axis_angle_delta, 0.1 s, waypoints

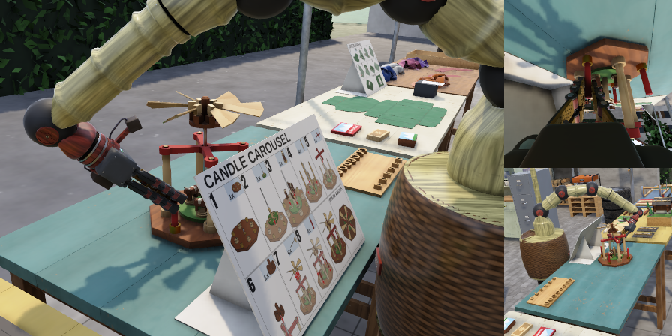R 627 -25 97, -58 -47 -66, 62 -78 0, 12. Base. Camera 352 740 500, 13 -92 -38, -99 -16 5

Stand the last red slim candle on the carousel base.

position: 0.0 0.1 -1.4; rotation: -0.71 -0.69 -0.12 0.7; gripper: 0.0
base: 0.0 0.1 0.0
